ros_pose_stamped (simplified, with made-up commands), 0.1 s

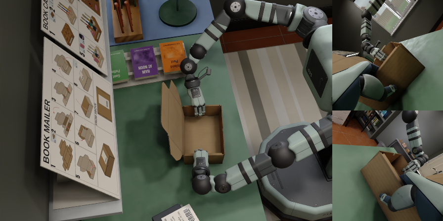R 539 -109 28, 0 17 -99, -3 98 17, 2, tips 15 35 102, 16 51 105, 4 49 104, -9 47 101. L 588 116 34, -7 -40 -91, 20 89 -41, 5, tips 13 -32 103, 17 -49 103, 3 -50 103, -10 -51 101. Base. Camera 803 929 1653, -6 -55 -83, -97 22 -7
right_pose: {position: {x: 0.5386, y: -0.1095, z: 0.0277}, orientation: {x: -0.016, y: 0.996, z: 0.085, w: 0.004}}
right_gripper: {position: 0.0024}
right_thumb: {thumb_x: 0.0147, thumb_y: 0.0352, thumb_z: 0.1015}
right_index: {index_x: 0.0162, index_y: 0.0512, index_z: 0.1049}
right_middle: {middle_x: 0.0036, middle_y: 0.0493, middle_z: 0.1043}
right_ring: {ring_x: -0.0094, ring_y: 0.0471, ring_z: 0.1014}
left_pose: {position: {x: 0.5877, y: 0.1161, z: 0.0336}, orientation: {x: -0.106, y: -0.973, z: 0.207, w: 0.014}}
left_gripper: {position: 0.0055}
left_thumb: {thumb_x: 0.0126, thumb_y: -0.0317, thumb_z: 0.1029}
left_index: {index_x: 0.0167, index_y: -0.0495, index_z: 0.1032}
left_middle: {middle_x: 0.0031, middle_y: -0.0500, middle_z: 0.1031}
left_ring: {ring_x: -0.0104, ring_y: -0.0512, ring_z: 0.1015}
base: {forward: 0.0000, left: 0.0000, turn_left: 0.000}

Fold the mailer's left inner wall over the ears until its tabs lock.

right_pose: {position: {x: 0.5378, y: -0.1095, z: 0.0234}, orientation: {x: -0.019, y: 0.996, z: 0.083, w: -0.001}}
right_gripper: {position: 0.0000}
right_thumb: {thumb_x: 0.0109, thumb_y: 0.0575, thumb_z: 0.0888}
right_index: {index_x: 0.0166, index_y: 0.0291, index_z: 0.0940}
right_middle: {middle_x: 0.0039, middle_y: 0.0448, middle_z: 0.1023}
right_ring: {ring_x: -0.0101, ring_y: 0.0470, ring_z: 0.1014}
left_pose: {position: {x: 0.5824, y: 0.1134, z: 0.0125}, orientation: {x: -0.106, y: -0.972, z: 0.210, w: 0.020}}
left_gripper: {position: 0.0001}
left_thumb: {thumb_x: 0.0165, thumb_y: -0.0603, thumb_z: 0.0871}
left_index: {index_x: 0.0165, index_y: -0.0342, index_z: 0.0972}
left_middle: {middle_x: 0.0036, middle_y: -0.0450, middle_z: 0.1015}
left_ring: {ring_x: -0.0102, ring_y: -0.0488, ring_z: 0.1003}
base: {forward: 0.0000, left: 0.0000, turn_left: -0.001}
